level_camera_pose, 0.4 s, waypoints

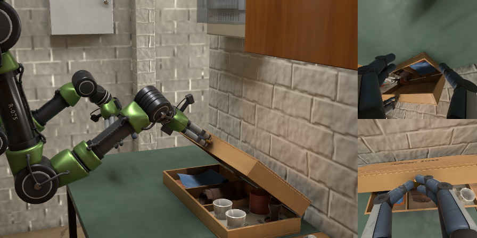R 74 368 1326, 75 59 29, 36 0 -93, 4, tips 0 -16 144, 12 4 146, -12 6 145. L -183 429 1554, 45 87 -21, 41 1 91, 89, tips 0 54 145, 12 -52 147, -12 -53 147. Base. Camera 586, 0 23 97, 100 0 0
R518592582575559529536500407004t500500500i500500500m500500500 L454607639545587479541501591089t500500500i500500500m500500500 B500500500

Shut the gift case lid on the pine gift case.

R512601579582548531536500407000t500512495i500489495m500491496 L454607639545587479541501591090t500500501
